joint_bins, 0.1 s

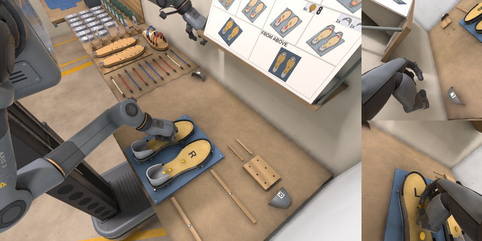R joints -33 21 -39 114 -40 -61 76, 323 -181 890, 0 1 -100, 89 -45 0, 1, tips 17 33 108, 25 57 109, 6 44 68, -13 42 61. L joints 65 50 -79 90 78 -32 -18, 653 78 1057, 21 5 -98, -37 93 -3, 12, tips 17 -26 107, 26 -66 109, 6 -44 75, -13 -40 66. Torso joints 860. Base. Camera 199 -577 1529, 27 54 -79, 86 -51 -6

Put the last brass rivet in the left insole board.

129 128 128 127 128 128 128 0 128 128 128 128 128 128 128 128 128 128 128 128 128 128 128 128 128 128 128 33 128 128 128 128 128 128 128 128 128 128 128 128 128 128 128 128
